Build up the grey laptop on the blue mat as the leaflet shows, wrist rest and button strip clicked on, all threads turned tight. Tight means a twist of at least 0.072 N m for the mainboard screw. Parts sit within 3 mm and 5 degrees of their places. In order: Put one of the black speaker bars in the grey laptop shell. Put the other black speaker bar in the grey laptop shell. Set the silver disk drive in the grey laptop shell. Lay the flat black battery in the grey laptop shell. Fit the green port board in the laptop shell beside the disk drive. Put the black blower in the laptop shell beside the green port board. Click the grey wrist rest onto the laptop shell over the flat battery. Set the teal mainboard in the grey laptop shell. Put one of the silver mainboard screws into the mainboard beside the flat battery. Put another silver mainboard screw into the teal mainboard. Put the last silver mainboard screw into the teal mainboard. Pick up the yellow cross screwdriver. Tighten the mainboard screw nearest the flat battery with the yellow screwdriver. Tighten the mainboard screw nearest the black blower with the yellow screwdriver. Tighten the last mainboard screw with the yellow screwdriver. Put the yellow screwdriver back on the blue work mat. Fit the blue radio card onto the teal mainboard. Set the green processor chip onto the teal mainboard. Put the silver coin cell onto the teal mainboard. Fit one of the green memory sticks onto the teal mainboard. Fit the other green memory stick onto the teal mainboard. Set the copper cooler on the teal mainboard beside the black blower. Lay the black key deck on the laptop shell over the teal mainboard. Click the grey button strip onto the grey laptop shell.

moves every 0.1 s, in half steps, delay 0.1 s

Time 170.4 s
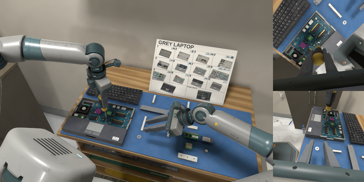C546 R506689381424561521528501596032e617645307 L458676403500600500549500413028e376594385

L497502499500648500500
L497502499500650500500
L498502501500650500500e498546518
L498502501498650501500
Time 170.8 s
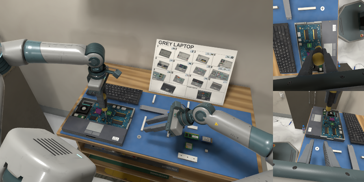C546 R506689381424561521528501596032e617645307 L458676403500600501471500404028e374601388

L500502500498650501500
L499502498500650500500e503542515
L499502498500650500500
L499502498500648500500e501536512
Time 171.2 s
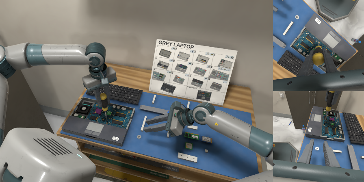C546 R506689381424561521528501596032e617645307 L459676404500600500411500455028e374607391

L501502497500648500500
L501502497500648500500e505534511
L499502496500650500500
L499502496500650500500e504534509
